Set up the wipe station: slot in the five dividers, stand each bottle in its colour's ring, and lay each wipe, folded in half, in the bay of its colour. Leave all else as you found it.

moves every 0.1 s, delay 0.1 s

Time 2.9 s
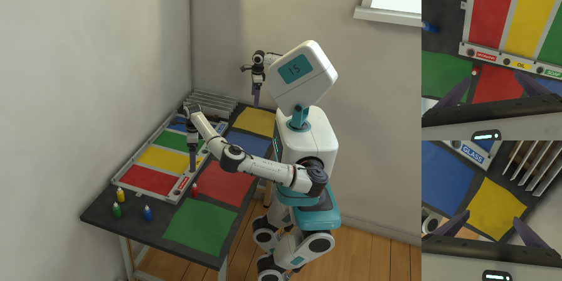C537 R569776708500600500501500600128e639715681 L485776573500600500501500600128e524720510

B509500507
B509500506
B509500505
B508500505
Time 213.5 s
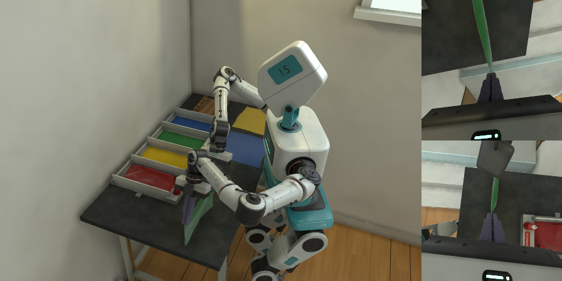C537 R504776530481592465412500547003e523696626 L479776485480591463588500453002e535718448

R491478487499509501500e507488487 L477478495498509501500
R489480485498510501500e506490485 L474480494497510502500
R488481484498510501500e505491484 L473481495498510502500
R487482484498510501500e505492483 L473482495498510502500
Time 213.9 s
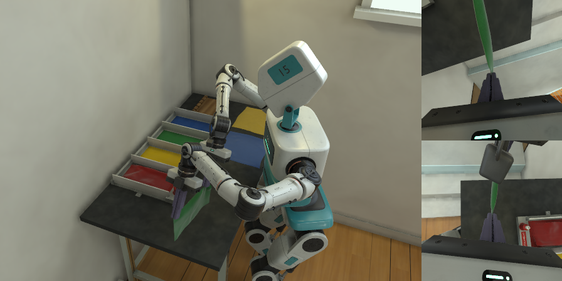C537 R499767524475591466420500559002e525691620 L468767482474589463581499441002e534715450

R486484484498510501500 L472483495498511502500
R484487485498510501500 L470486496498511502500
R482489485498510500500 L469488497498510503500
R480492484497510500500 L468492497498510503500e495497508
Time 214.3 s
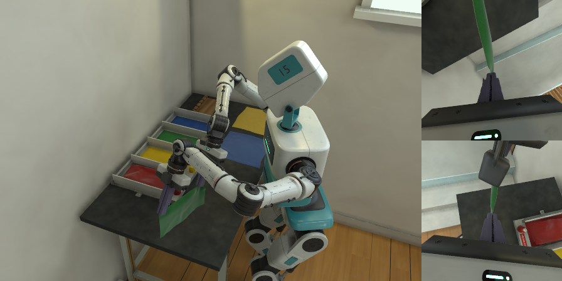C537 R492761517470590468430501571002e527690612 L455761481466587465571499429002e532713453

R479495484496510500500 L467495498499510502500e495498509
R478496485496510499500 L467496498499510502500e493501510
R477496485496509499500 L467497499499510503500e492502510
R477496485496510499500 L467497499499510503500
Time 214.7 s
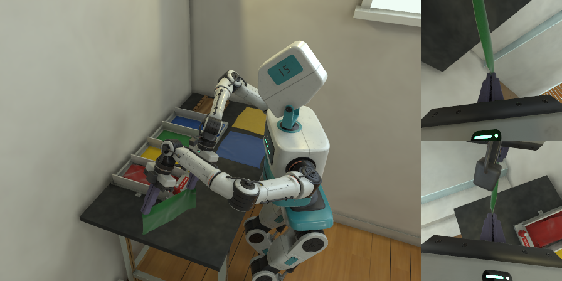C537 R481759509466589468443507582002e526692603 L439758480458586470558500418002e529713458

R478497485497510499500 L468497498499510502500
R480497487497509500500 L470497499499509502500
R483497489497507500500 L475497500499507502500
R488497492498505500500 L483498500499505502500
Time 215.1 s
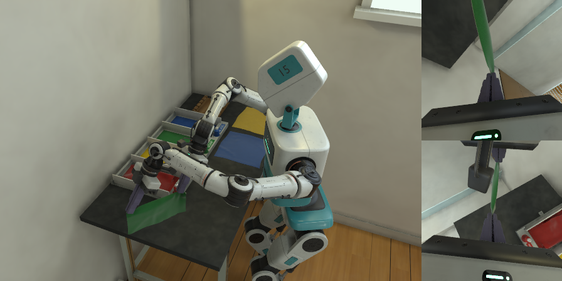C537 R472757504464588469453512588002e525696595 L427757480453585475547500412002e525715465

R494498495499503500500 L489499500499504501500
R497500497
L499500500500500501500
R500500500 L500500500500500501500
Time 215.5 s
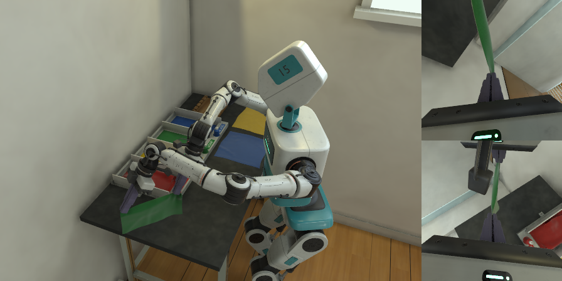C537 R471757503463588469455512588002e526698593 L425757480452584475545500411002e524715466

L500500499
hold
hold
hold
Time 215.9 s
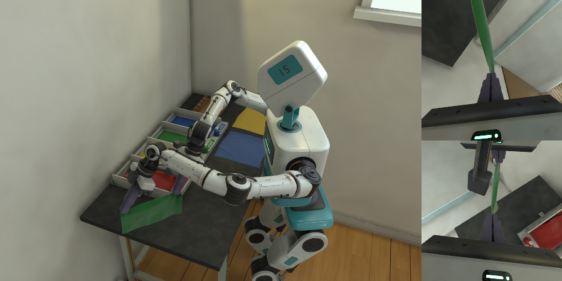C537 R471757503463588469455512588002e526698593 L425757480452584475545500411002e525715465

hold
hold
hold
hold
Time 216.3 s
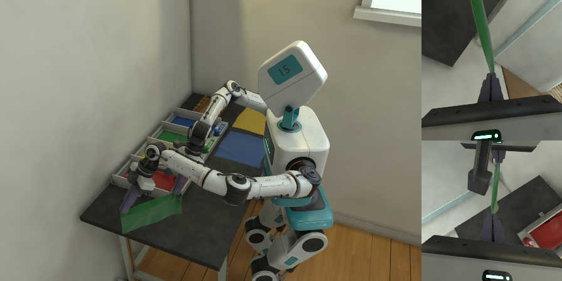C537 R471757503463588469455512588002e526698593 L425757480452584475545500411002e525715465

hold
hold
hold
hold
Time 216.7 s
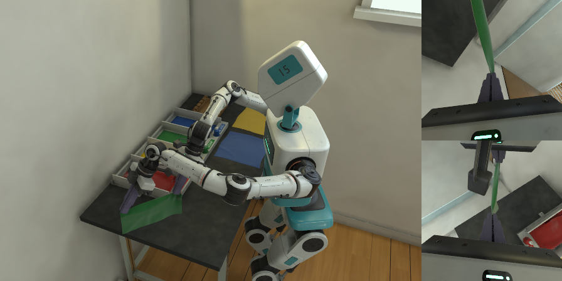C537 R471757503463588469455512588002e526698593 L425757480452584475545500411002e525715466

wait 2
B500500497
B500500489
B500500479
L499500502 B500500469
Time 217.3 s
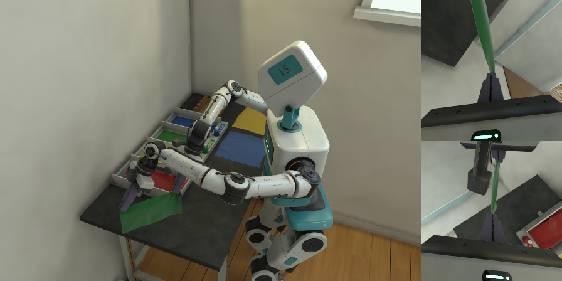C537 R469757509461588471459512590002e527698596 L422757488451584478541500409002e522715468

R500500502 B500500459
B500500450
R500499501500501500500 L500500501 B500500442
R500500501 B500500435
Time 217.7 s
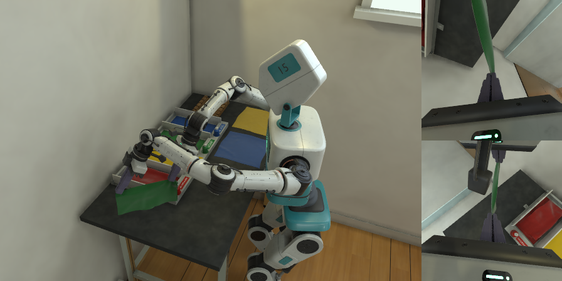C537 R464757528458588477472512595002e533697607 L414757514448584484528500404002e509715482

R500500501 L500500501 B500500430
B500500426
L500499501 B500500424
B500500423
